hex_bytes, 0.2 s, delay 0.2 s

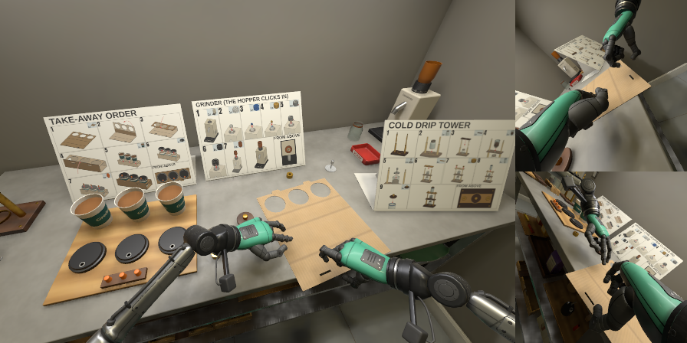R 190 529 219, -26 94 22, -73 -34 60, 28, tips 16 17 107, 16 77 108, 6 43 75, -10 40 66, -21 39 60. L 31 547 281, 30 94 14, -86 33 -39, 0, tips 50 -86 78, 22 -113 121, 5 -41 64, -13 -111 121, -15 -34 61. Base. Head 2 37. Camera 570, 0 67 74, 100 0 0

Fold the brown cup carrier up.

8097B98F076A7FF806B498008008008008008008008008008008008008008008007F988F8F3800800800FFF8008008008008008008008008008008008007F87EE7E6800800800800800
